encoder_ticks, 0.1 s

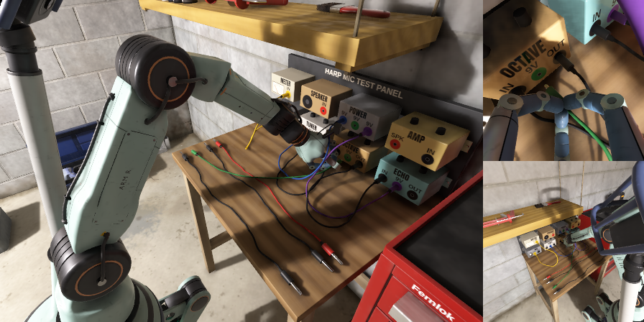R joints -7 15 101 -69 28 -132, 646 -28 32, 62 -34 -71, -78 -38 -50, 2, tips 0 -8 130, 8 2 134, -9 2 134. Torso joints 8. Base. Camera 96 -428 535, 40 70 -60, 84 -53 -6
1966,2221,3193,1259,2364,544,2,0,-8,130,8,2,134,-9,2,134,8,0,0,2048

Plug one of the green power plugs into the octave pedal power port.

1964,2228,3180,1269,2376,543,0,0,-7,129,-1,-1,128,1,-1,127,8,0,0,2048
